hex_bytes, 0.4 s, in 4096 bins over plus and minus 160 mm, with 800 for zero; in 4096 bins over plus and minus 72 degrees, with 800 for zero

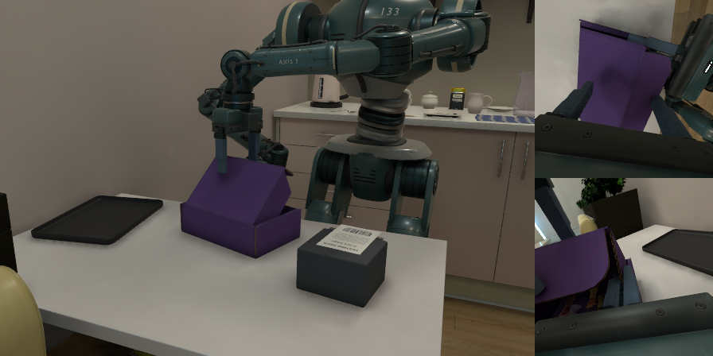R -113 283 1008, -66 13 -74, -74 4 67, 2. L -61 225 965, -1 100 -1, 63 1 78, 89. Base. Camera 377, 0 26 97, 100 -1 0

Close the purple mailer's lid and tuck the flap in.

8008087FF800800800F838027BE8F58247F7805316800800800
